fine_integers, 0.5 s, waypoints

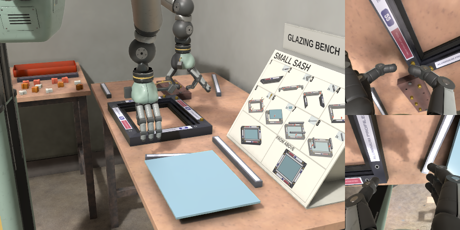R 379 -160 79, 0 0 -100, 25 -97 0, 99, tips 0 -59 145, 23 58 147, 0 58 147, -23 58 147. L 536 217 78, 0 0 -100, -95 32 0, 20, tips 0 20 129, 23 -102 129, 0 -18 131, -23 -98 133. Base. Camera 365 -1301 548, 8 93 -35, 100 -9 -1
37868,-15990,7917,31163,3881,-8,9904,0,-5905,14504,2303,5762,14706,0,5769,14690,-2303,5760,14657,53597,21669,7842,18321,-25511,46,2035,0,1974,12863,2303,-10237,12929,0,-1831,13073,-2303,-9781,13334,0,0,0

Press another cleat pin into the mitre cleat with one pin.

37880,-15959,7914,31155,3883,-12,9973,0,-5945,14496,2303,5801,14700,0,5826,14680,-2303,5773,14649,51320,33684,7074,20973,-23406,55,2046,0,1975,12920,2303,-10254,12934,0,-1814,13061,-2303,-10243,12867,9,-18,-3
